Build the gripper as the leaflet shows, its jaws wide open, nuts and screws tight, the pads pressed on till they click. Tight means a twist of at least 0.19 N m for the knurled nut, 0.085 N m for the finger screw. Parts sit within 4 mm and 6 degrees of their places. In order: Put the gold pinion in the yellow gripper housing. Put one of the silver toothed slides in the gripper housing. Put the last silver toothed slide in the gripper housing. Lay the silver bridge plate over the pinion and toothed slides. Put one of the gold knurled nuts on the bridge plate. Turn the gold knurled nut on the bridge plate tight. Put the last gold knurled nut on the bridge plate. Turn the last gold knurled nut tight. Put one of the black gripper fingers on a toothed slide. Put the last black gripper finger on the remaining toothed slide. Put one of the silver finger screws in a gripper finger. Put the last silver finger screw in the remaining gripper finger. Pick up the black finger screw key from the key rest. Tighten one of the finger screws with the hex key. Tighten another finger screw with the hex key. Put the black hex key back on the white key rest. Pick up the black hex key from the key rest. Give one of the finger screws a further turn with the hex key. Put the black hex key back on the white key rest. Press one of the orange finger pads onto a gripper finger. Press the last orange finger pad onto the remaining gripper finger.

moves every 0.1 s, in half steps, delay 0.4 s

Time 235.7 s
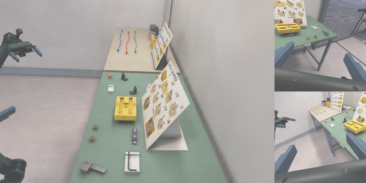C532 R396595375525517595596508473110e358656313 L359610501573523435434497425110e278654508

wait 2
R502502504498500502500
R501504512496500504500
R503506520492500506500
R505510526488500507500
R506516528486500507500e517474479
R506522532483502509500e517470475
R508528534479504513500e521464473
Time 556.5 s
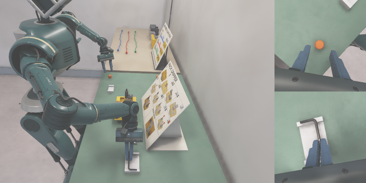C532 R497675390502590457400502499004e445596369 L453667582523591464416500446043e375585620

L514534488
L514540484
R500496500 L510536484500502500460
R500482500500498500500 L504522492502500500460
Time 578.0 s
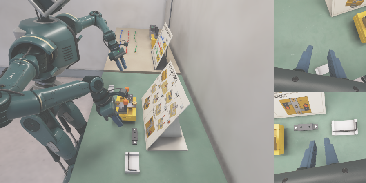C532 R487642410546588508517500401018e408584354 L482640539542588477452500412034e427582619

hold
hold
hold
hold
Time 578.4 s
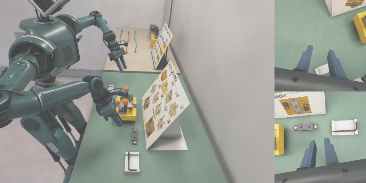C532 R487642410546588508517500401018e408584354 L482640539542588477452500412034e427582618

hold
hold
hold
hold
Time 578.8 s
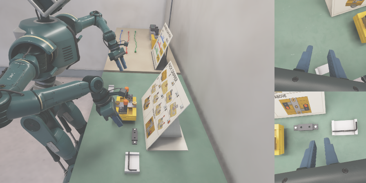C532 R487642410546588508517500402018e408584354 L482640539542588477452500412034e427582618

done
